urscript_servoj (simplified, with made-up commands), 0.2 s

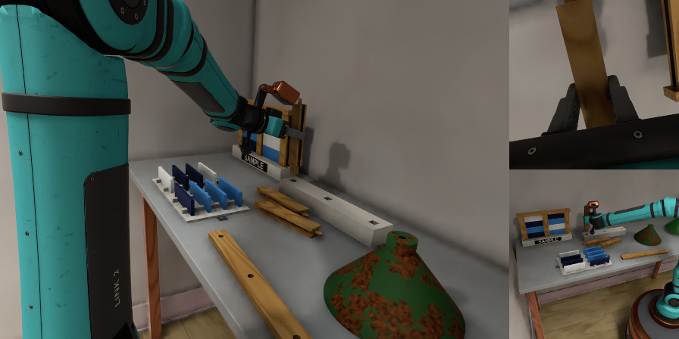R joints -25 -1 114 -88 45 106, 766 155 184, 88 -37 -31, 38 92 -1, 34. Base. Camera -67 -318 371, 77 57 -30, 60 -80 5
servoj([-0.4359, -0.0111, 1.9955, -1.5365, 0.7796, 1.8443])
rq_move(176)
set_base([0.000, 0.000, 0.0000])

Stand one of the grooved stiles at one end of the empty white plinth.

servoj([-0.4357, -0.0090, 2.0008, -1.5435, 0.7809, 1.8563])
rq_move(199)
set_base([0.000, 0.000, -0.0001])
